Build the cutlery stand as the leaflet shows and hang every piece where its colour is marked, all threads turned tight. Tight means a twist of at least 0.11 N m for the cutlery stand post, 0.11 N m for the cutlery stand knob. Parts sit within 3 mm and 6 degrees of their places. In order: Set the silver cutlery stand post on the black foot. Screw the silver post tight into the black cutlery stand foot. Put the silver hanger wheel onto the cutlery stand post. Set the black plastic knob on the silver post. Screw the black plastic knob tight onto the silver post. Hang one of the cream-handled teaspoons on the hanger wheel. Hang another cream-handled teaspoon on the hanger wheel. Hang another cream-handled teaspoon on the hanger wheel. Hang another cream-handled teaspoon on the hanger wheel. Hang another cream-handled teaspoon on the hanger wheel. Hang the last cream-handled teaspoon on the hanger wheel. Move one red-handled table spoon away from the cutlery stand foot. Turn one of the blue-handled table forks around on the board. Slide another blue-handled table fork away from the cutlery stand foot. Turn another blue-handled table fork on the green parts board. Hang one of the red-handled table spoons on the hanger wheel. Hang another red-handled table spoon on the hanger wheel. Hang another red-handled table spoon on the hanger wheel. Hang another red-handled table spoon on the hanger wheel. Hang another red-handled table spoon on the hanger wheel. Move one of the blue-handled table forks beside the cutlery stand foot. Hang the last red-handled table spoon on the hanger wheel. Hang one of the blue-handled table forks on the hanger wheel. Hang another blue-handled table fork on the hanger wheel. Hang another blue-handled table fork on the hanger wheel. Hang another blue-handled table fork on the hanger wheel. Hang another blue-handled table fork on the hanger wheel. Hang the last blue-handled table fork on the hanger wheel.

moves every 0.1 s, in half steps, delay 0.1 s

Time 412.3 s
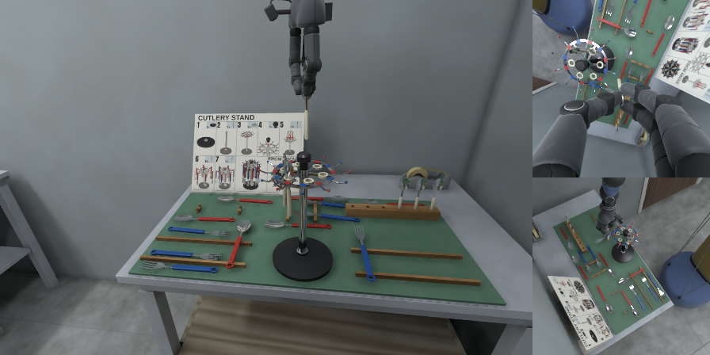C527 R517520406500600502485498599000t500492676i515508678m485509678e588404331

R474512432
R484526452498496501500
R492528476
R496520491
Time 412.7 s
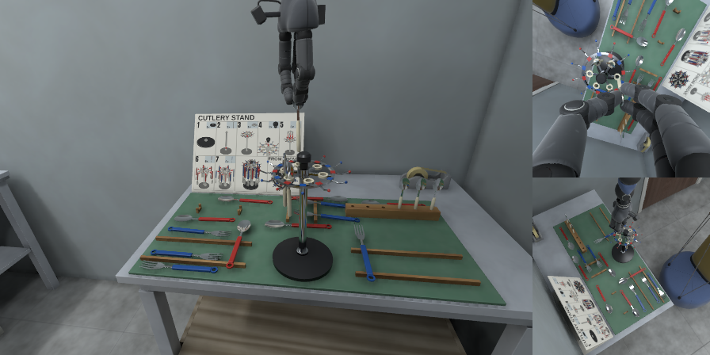C527 R512523394500600502481498598000t500492676i515508678m485509678e590402327

R498510497
R496500498498500501500
hold
R498496497
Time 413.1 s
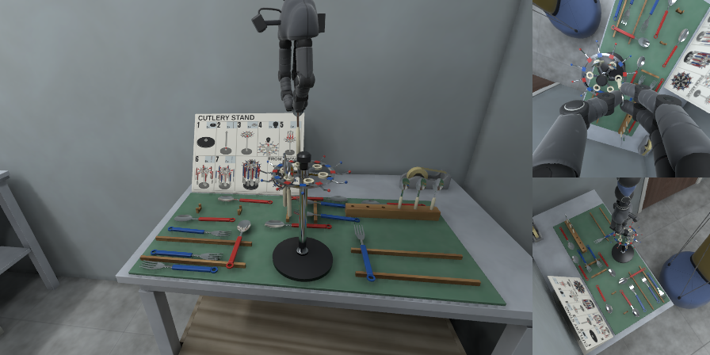C527 R512526394499600501481499598000t500492676i515508678m485509678e590404327

hold
hold
hold
R499500498
R499502498
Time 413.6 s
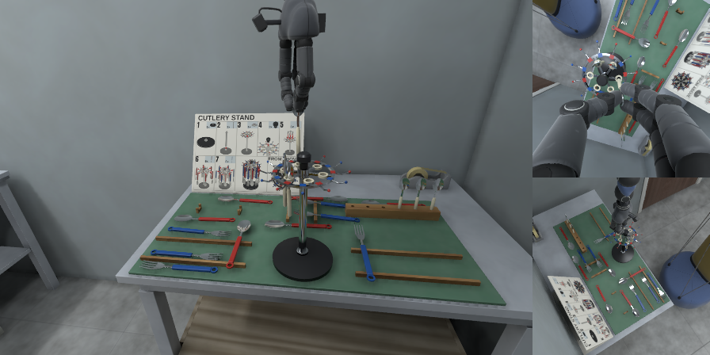C527 R512526394499600501481499598000t500492676i515508678m485509678e590404327

R499504498
R499504498
R499506498
R499506498
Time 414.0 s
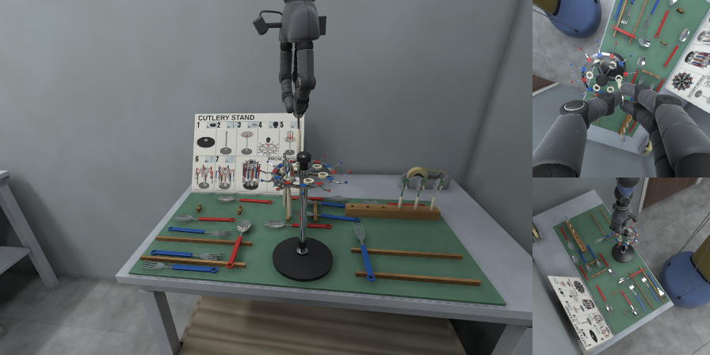C527 R513527394499600501481499598000t500492676i515508678m485509678e590404327

R498508497
R498508497
R498506497
R496504498501500502500
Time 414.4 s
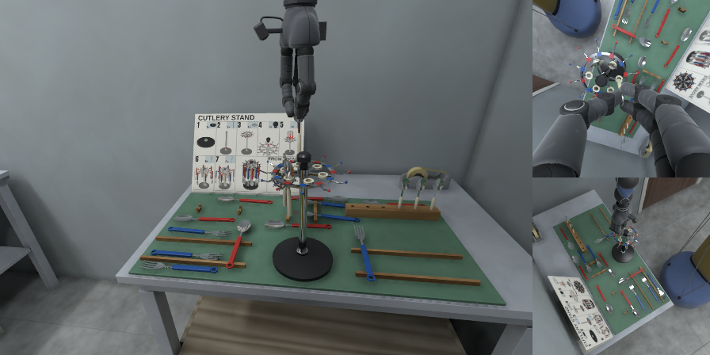C527 R513529393499600501481499598000t500492676i515508678m485509678e590406328

R496500498
hold
hold
hold
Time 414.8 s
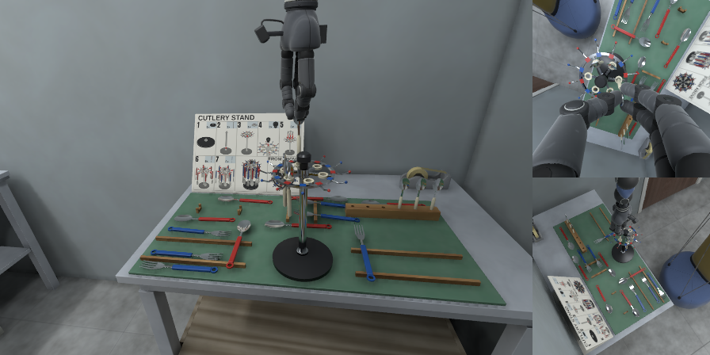C527 R513530393498600501481499598000t500492676i515508678m485509678e591407327

R497504500497500500500
R497510500
R496516501496494498500e492506516
R490520500496486498500e488506521
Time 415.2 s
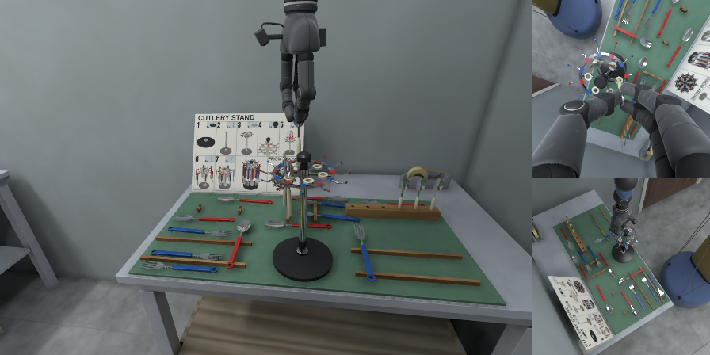C527 R513532394498600499480500598000t500492676i515508678m485509678e590407329

R484520499497476500500e485504521
R484516495497468500500
R482510493497460500500i500489495m500491496
R478510491497458500500
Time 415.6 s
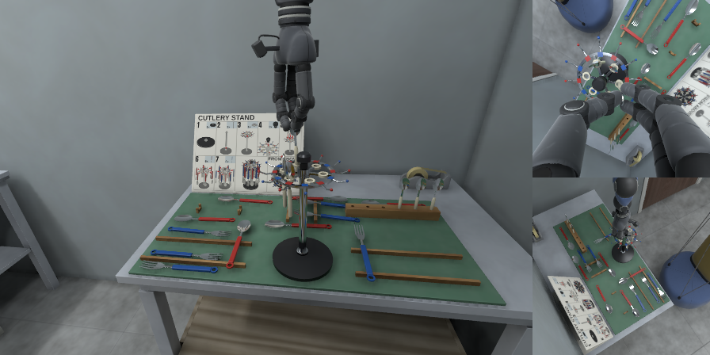C527 R510537394500600496461503592000t500492676i515508678m485509677e587407333

R478510491496456498500
R480510490498456497500e482498523
R480510487499456498500e483494517
R481508484499456498500
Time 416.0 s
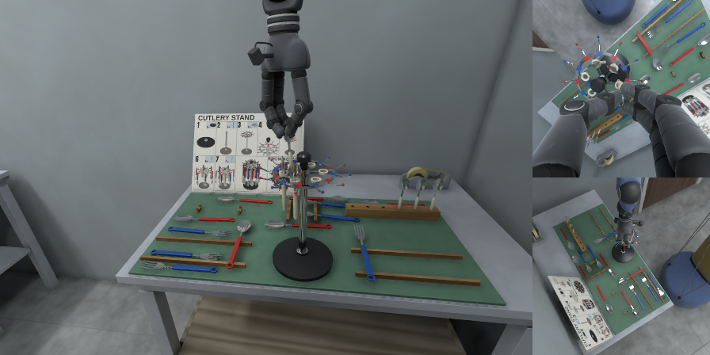C527 R506539392503600495433506574000t500492676i515508678m485509677e583407339

R483508483499456498500
R483508483499456498500
R485512484498460497500
R488516484498464497500e487502517
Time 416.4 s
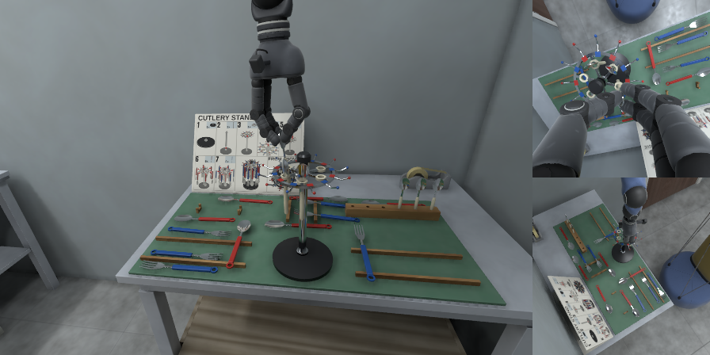C527 R503542389506600495412507548000t500492676i515508678m485509677e579406342

R490520487496472495500e481502521
R496526491495484494500
R498532494497494492500
R499532498498500491500
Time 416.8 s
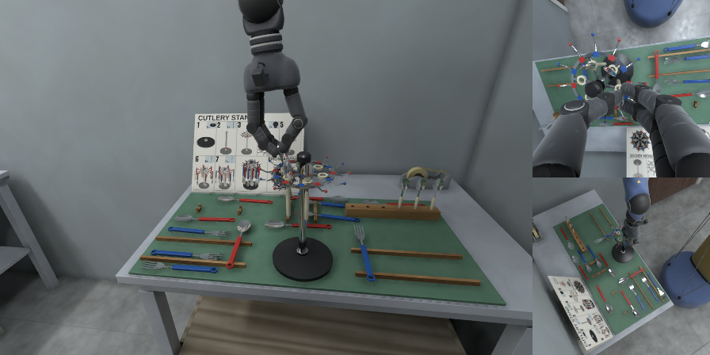C527 R502548387511599493406512531000t500492676i515508678m485509677e575407348

R499524498497502492500
R499514496
R500504497
R499498498502500499500t500509496i500491496m500493497
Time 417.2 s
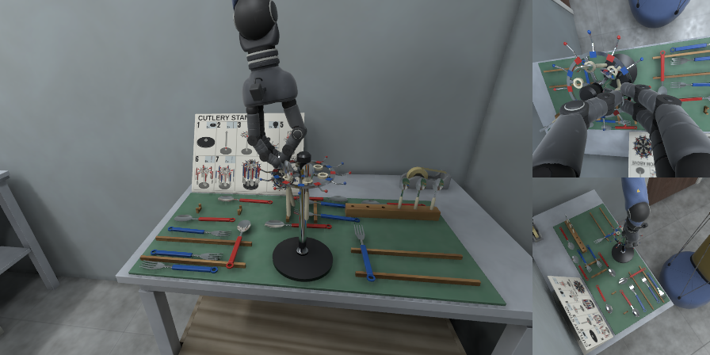C527 R503553386514599491407516532000t500492676i515508678m485509677e571410352

Rt500503499i500497499m500498499
Rt500499500i500501500m500501500
Rt500498500i500502500m500502500
Rt500497500i500503500m500503500
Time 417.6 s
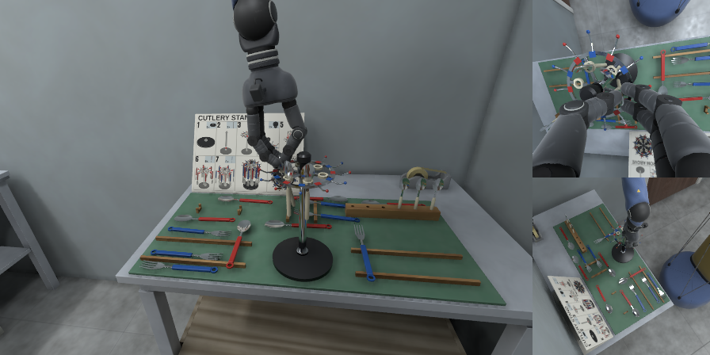C527 R503553387515599492407517532000t500490677i515509678m485510678e571410353

R498498497t500496500i500504500m500504500
hold
Rt500497500i500503500m500501500
hold
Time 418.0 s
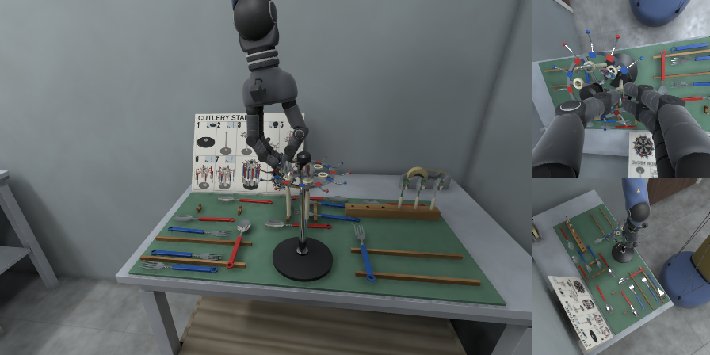C527 R503553386515599492407517532005t500486677i515513678m485514678e571410353

hold
Rt500499500m500501500
hold
hold
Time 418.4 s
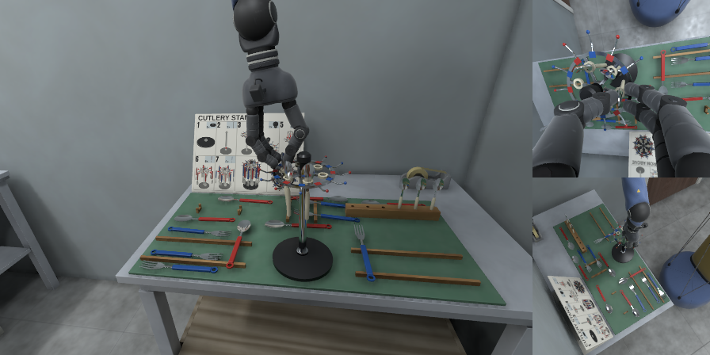C527 R503553386515599492407517532007t500485677i515514678m485514678e571410353

hold
R497488500
R496476501
R501460504500504500500e508478487
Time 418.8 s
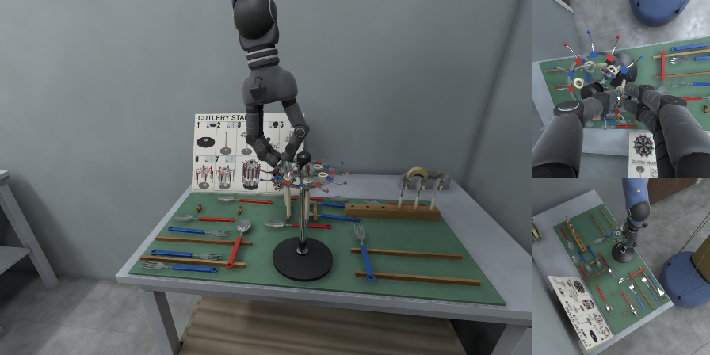C527 R503552387515599492407517532008t500484677i515514678m485515678e571410352

R513448510502510499500t500496500i500505500m500504500e513468478
R537440520503518500500t500495500m500505500e530470460
R561442529506526501500e547480445
R587452537506536501500i500502500e555490437
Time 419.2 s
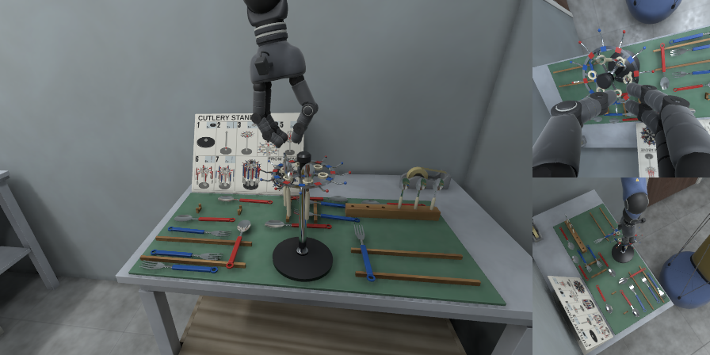C527 R509541390514599492410516541015t500480677i515518678m485518678e574403347

R604466543508542501500e556502434
R612482547508544501500e552512439
R612496547507544500500e544522452
R612512547507544500500e537532463
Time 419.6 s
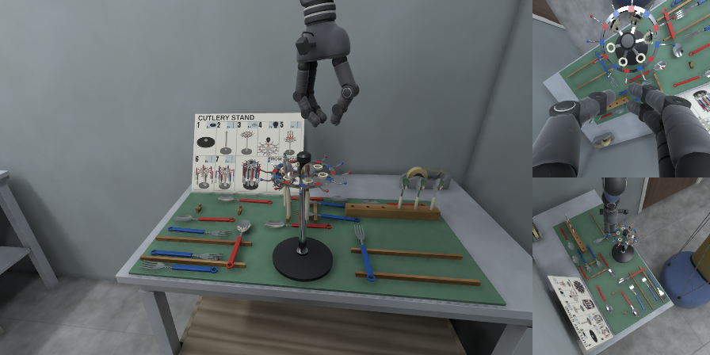C527 R532535400510599494427511568017t500479677i515519678m485519678e585402333

R608526545508542501500e532536469
R607540543508544501500e526542478
R604550543508544501500e519546489
R601562542507544500500
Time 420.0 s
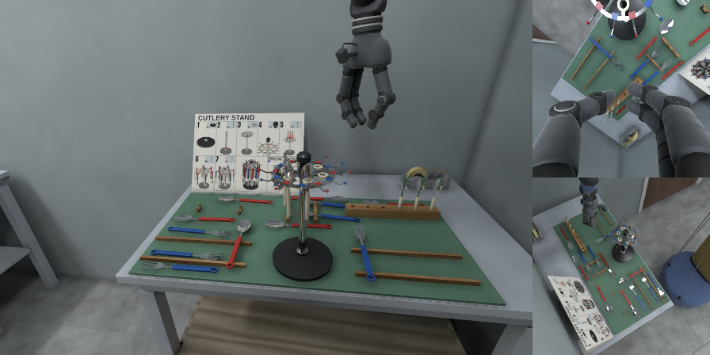C527 R556542410506600495454507588017t500479677i515519678m485519678e593409326

R596570539506544501500
R589576536507544502500
R584582533507544502500e503560510
R577584530508542501500
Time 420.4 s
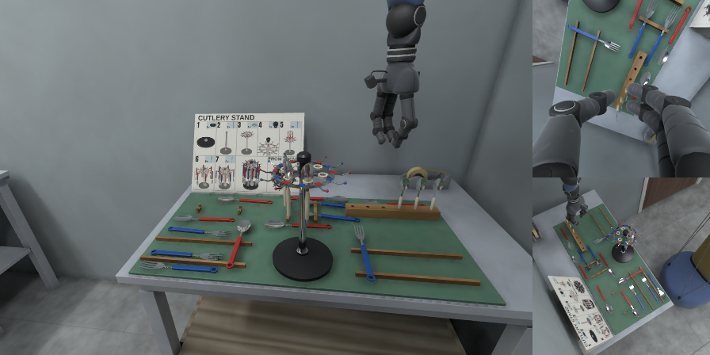C527 R577558419502600497485504599017t500479677i515519678m485519678e595421326

R566584528507538500500
R550580520506530501500e496580515
R532570513506522501500e497576512
R516552505504512499500e494552509
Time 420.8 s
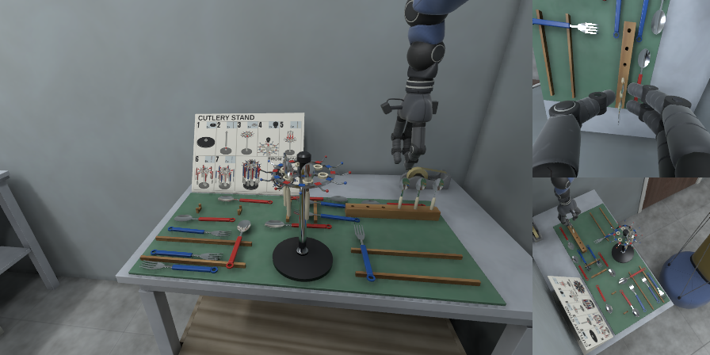C527 R591576425500600499511501599017t500479677i515519678m485519678e594434330

R500532500e494532509
R494512499502500499500
hold
R496496498
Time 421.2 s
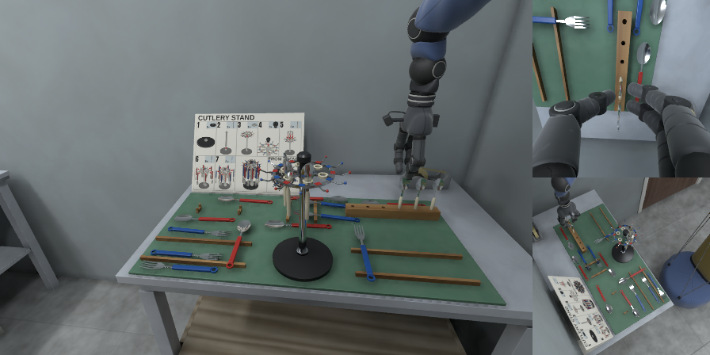C527 R592582426500600500515500599017t500479677i515519678m485519678e594441330

hold
hold
hold
R496504498
R496514498
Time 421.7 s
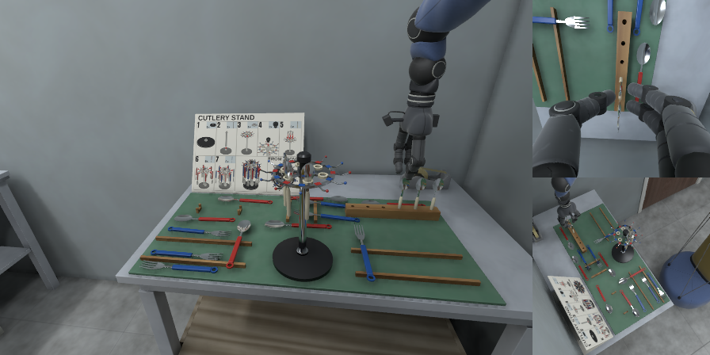C527 R592582425500600500515500599017t500479677i515519678m485519678e594441330

R496524498
R496528498
R496524498
R498518497
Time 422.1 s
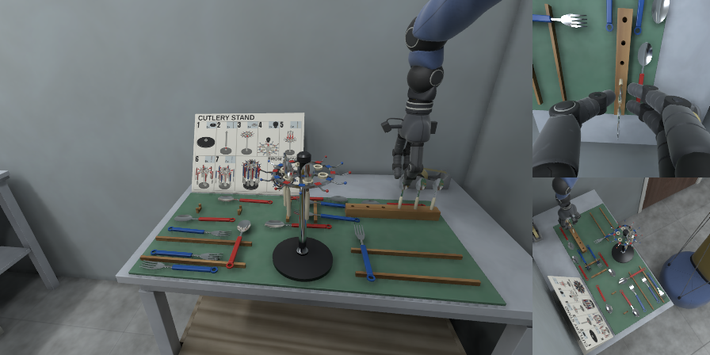C527 R592588425500600500515500599017t500479677i515519678m485519678e593444331

hold
hold
Rt500504500i500495500m500497500
Rt500505500m500496500
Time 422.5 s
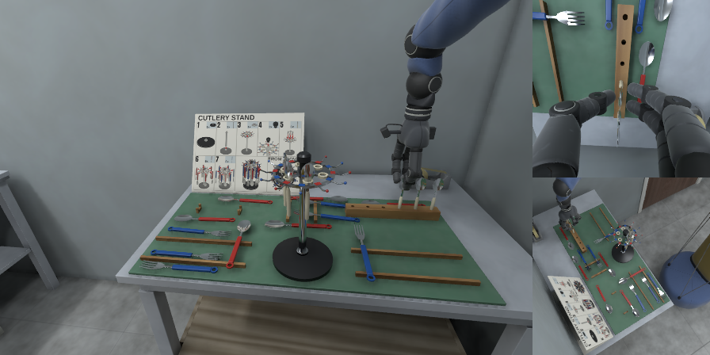C527 R592590425500600500515500599017t500479677i515519678m485519678e592445332

Rt500505500i500495500m500496500
Rt500505500i500494500m500496500
Rt500505500i500494500m500496500
Rt500505500i500494500m500496500
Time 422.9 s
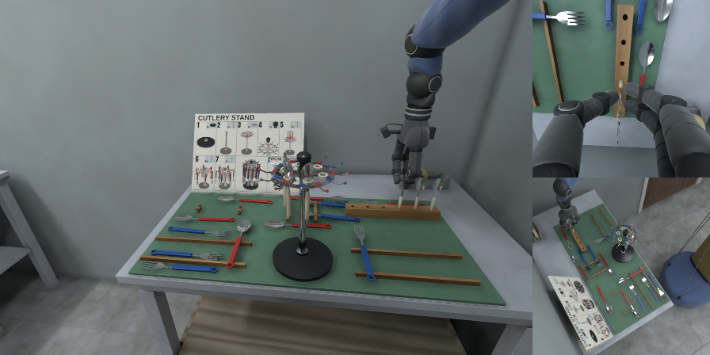C527 R592590425500600500515500599007t500485677i515514678m485515678e592445332

Rt500505500i500495499m500496500
Rt500504500i500497500m500496500
Rt500501500i500499500m500495500
Rt500503499i500497499m500499500
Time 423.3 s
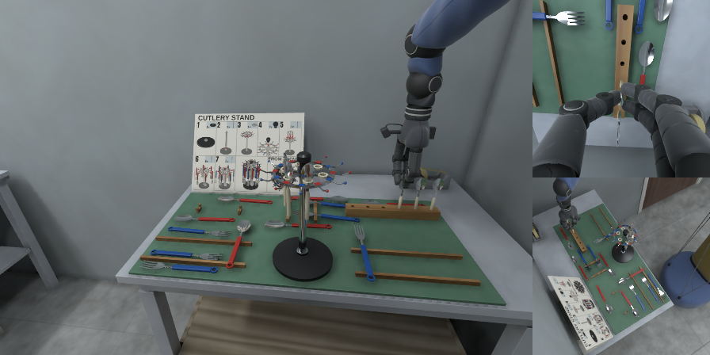C527 R592590425500600500515500599000t500490677i515508678m485511678e592445332

Rt500508496i500493497m500496498
Rt500513494i500489495m500493496
Rt500513494i500489495m500491496
R497486500t500513494i500489495m500491496
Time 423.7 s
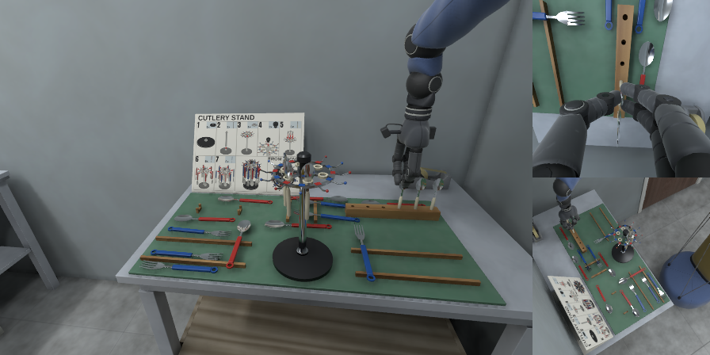C527 R592590425500600500515500599000t500491676i515507678m485510678e592445332

R497474500
R498458497
R498450497e501478502
R498454497
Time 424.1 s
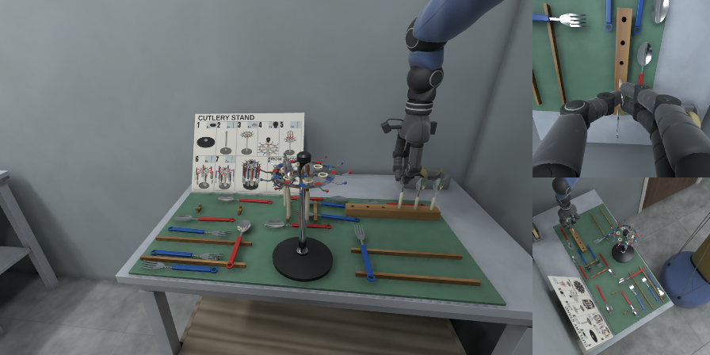C527 R592586426500600500515500599000t500492676i515507678m485510678e593443330

R497468500
R499482498
hold
hold
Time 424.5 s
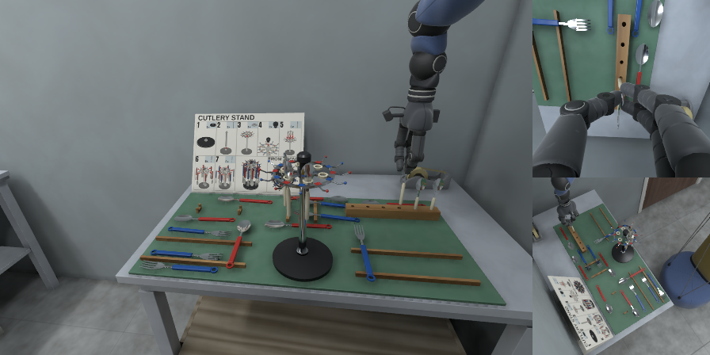C527 R592579425500600500514500599000t500492676i515507678m485510678e594439329

hold
R491480494
R484462492500498500500
R472436489500496500500
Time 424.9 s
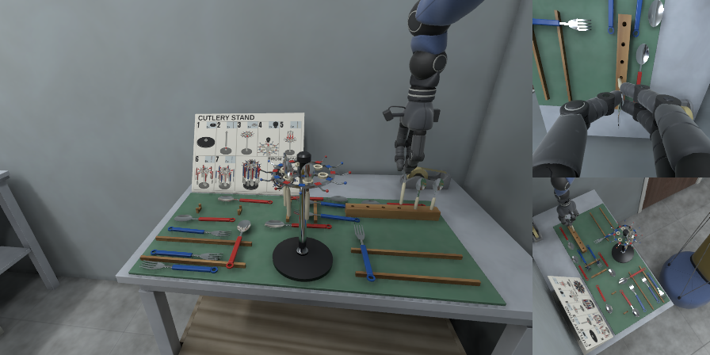C527 R592578425500600500514500599000t500492676i515507678m485510678e595438329

R458416484500494500500e510462483
R443402477500492500500e509450481
R434396472497490500500
R427394472497490500500
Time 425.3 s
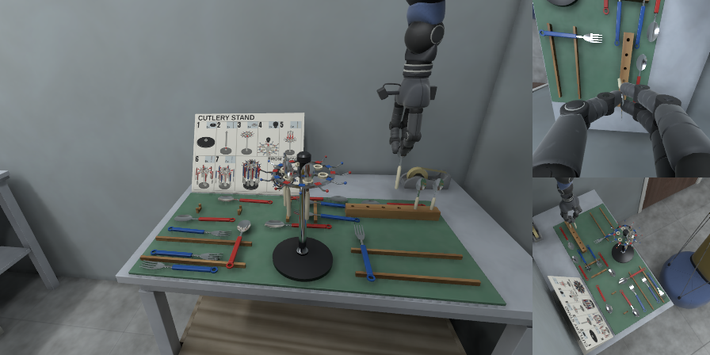C527 R583562422500600501510499599000t500492676i515507678m485510678e598429323

R424396472498490501500
R419402468498490501500e502458486
R414406464498490501500e497456492
R408412463497490502500
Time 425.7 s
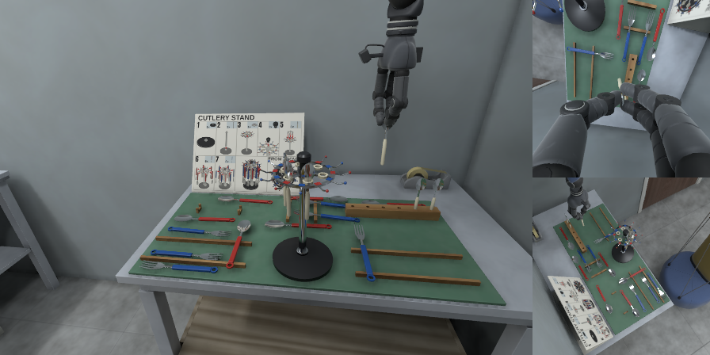C527 R568540416501600501502499600000t500492676i515507678m485510678e600420317

R403418460496490501500
R396428460497490500500
R389440458498490501500e487470512
R385456456497490502500e484474519
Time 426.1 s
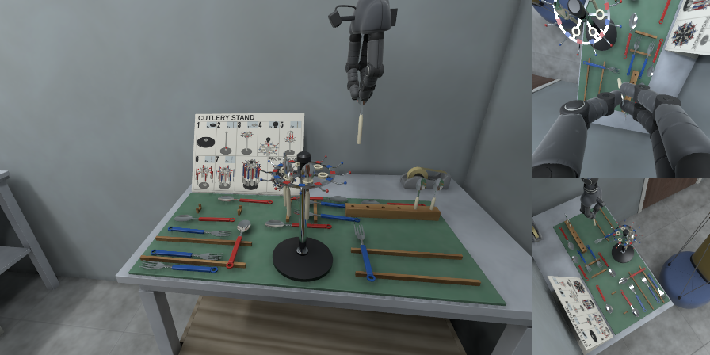C527 R547523408501600501495499600000t500492676i515507678m485510678e599412316

R385472453497490502500e477478529
R389496455498490501500e471466534
R397514459498492501500e469472538
R426526470498494501500e479498533
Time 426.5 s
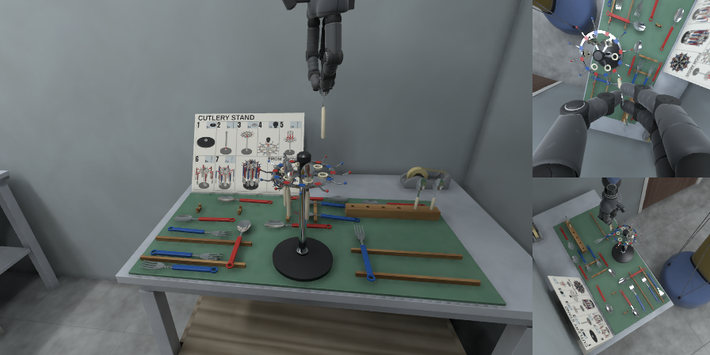C527 R524517398501600501487499599000t500492676i515507678m485510678e594404321

R453536480e491520524
R476532488e498518511
R491522492
R496508495
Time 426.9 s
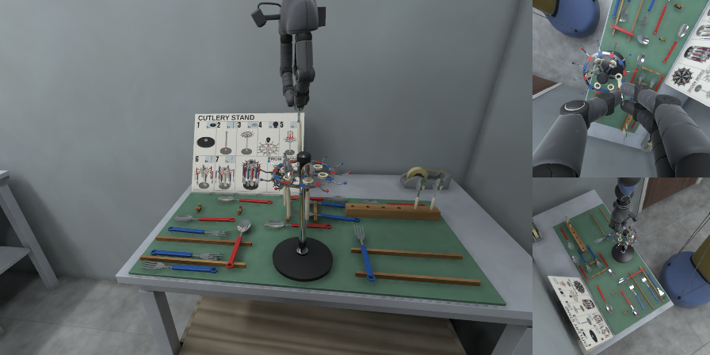C527 R513524394501600501485499599000t500492676i515507678m485510678e590404328

hold
hold
hold
hold
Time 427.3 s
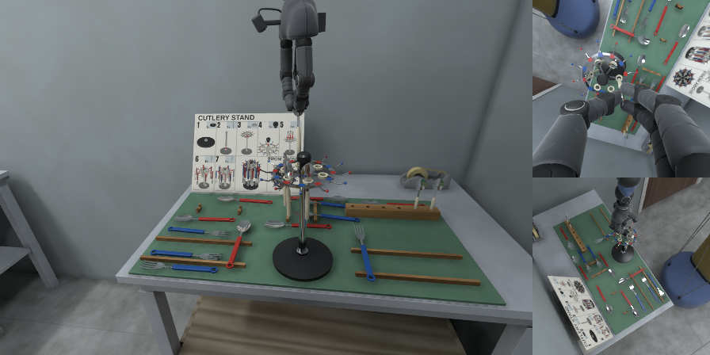C527 R513526393500600501485499599000t500492676i515507678m485510678e590405328

R499500498500502500500
R500504497501506502500
R502506496501506502500
R500506497
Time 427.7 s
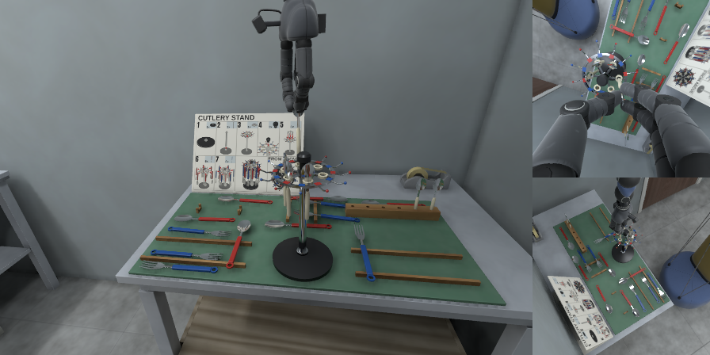C527 R513526394500600501487499599000t500492676i515507678m485510678e591406327

R496506498
R496506498
R496506498
R498506497
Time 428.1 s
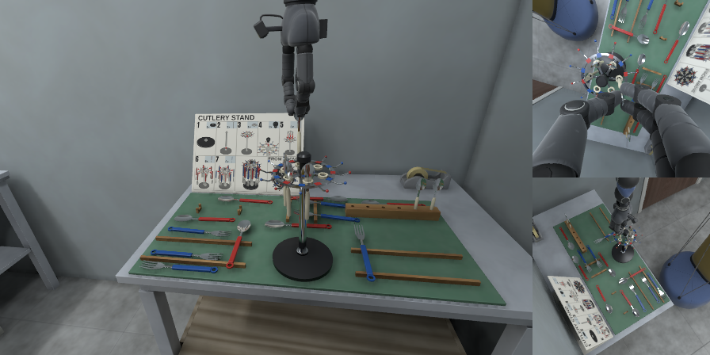C527 R513528393500600501488499599000t500492676i515507678m485510678e591407327

R498504497
hold
hold
R496498498
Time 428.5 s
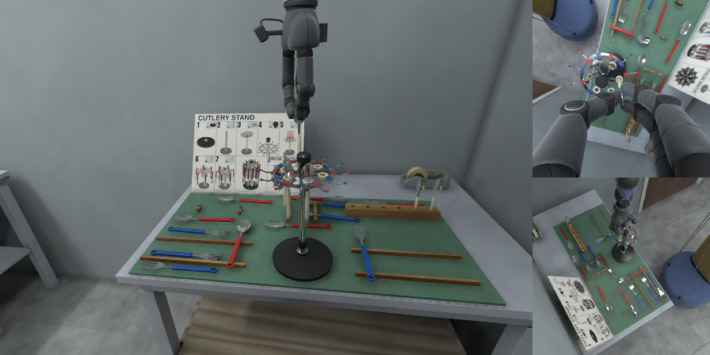C527 R513530393500600501488499599000t500492676i515507678m485510678e591408328

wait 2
R497502500499500498500
R497510500497500500500
R496516501497496500500
R493518500497490500500
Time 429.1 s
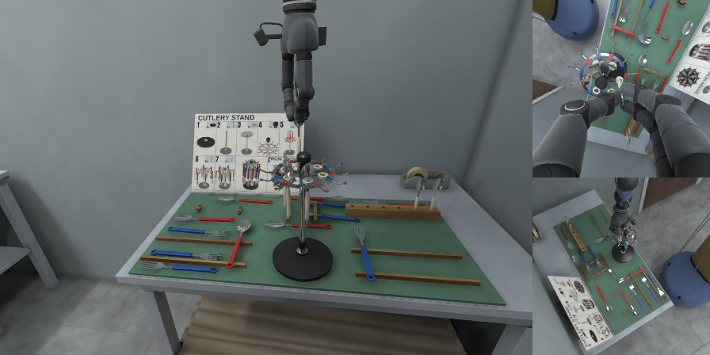C527 R513532393500600499488501599000t500492676i515507678m485510678e591409329

R489516498496480498500
R485514496496472498500e485500521
R482512496497466500500e486496518
R481510494497462500500
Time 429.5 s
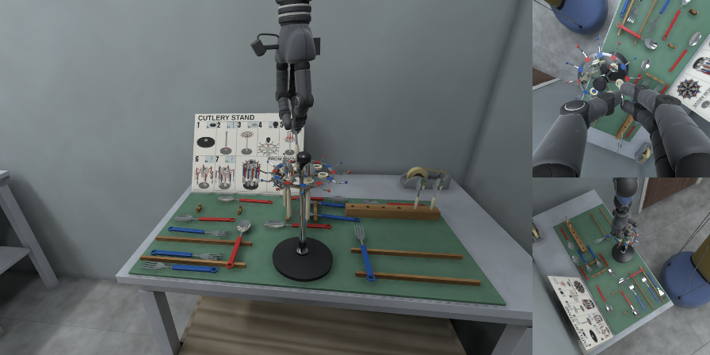C527 R511536394501600497471503596000t500492676i515507678m485510677e588410333

R478508491497458500500
R480508490499458498500
R482508489499458498500
R482508489497458500500i500488494
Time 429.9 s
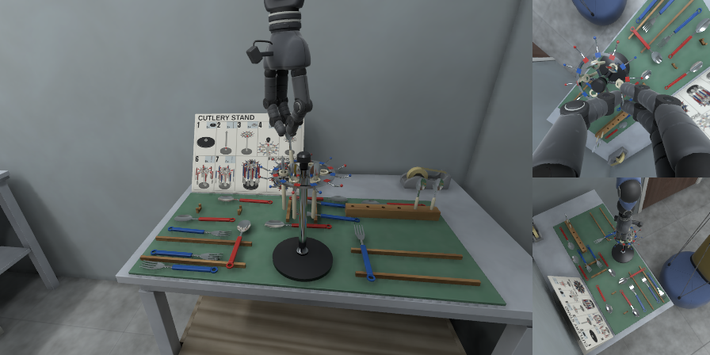C527 R507539392503600496443505582000t500492676i515507678m485510677e584409337

R483508487497458500500e488498514
R485508486499460498500e490498513
R484508485499460498500e493500510
R485510484499460498500e493504510
